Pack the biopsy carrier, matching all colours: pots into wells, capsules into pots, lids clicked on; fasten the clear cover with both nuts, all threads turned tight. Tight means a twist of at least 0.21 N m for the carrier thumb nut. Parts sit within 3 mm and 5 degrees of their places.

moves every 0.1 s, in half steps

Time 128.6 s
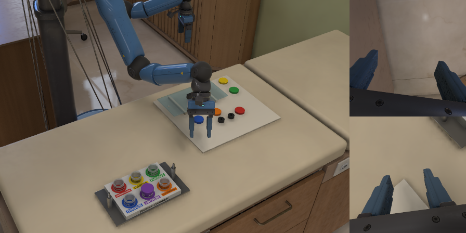C540 R531769544502586450400500496052e473747621 L522784751500600500470500595094e445750752

R573510595500502500500
R573510597500502500500
R573510597
R573510595
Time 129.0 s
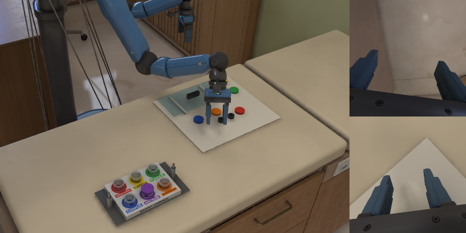C540 R550772568501586450400500498052e480746629 L522784751500600500470500595094e445750752

R573510595500502498500
R573510595
R573510595502502500500
R567510587502502500500
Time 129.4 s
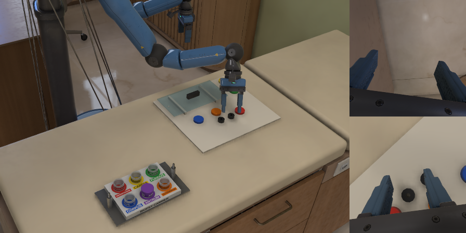C540 R567775589500586450400500499052e490741637 L522784751500600500470500595094e445750752

R555510573
R541512552
R526514534
R512512518
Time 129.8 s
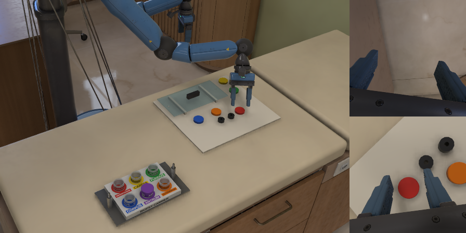C540 R576778602500586450400500500052e497736641 L522784751500600500470500595094e445750752

R504508506
hold
R498502498
R500500498500502500500
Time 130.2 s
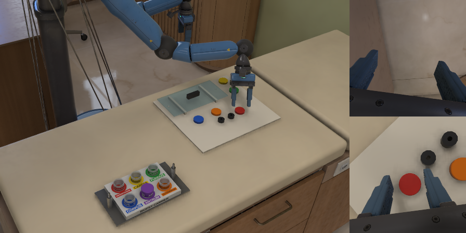C540 R577779603500587450400500500052e498736642 L522784751500600500470500595094e445750752

hold
hold
R498500500
hold
R498510500
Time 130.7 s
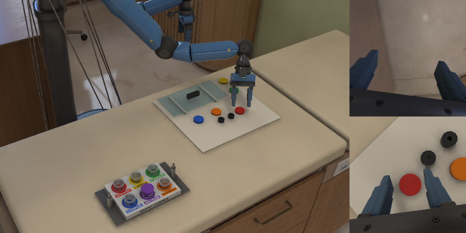C540 R577779603500587450400500501052e498735642 L522784751500600500470500595094e445750752

R498528500
R498532500
R500522500
R500512502
